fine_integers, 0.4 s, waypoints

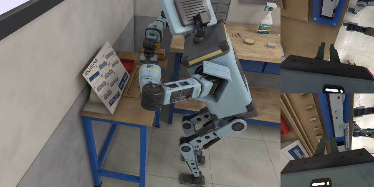R 437 -112 68, 0 1 -100, -100 0 0, 17. L 372 173 72, 0 0 -100, -100 1 0, 18. Base. Camera 210 1278 951, 16 -78 -61, -98 -21 1
43708,-11164,6780,-22193,22196,98,1713,37186,17324,7192,22153,-22275,-31,1781,0,0,0

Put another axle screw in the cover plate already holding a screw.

47092,-9753,6290,-22134,22193,71,1713,37188,17325,7191,22269,-22175,-110,1781,-13,15,0
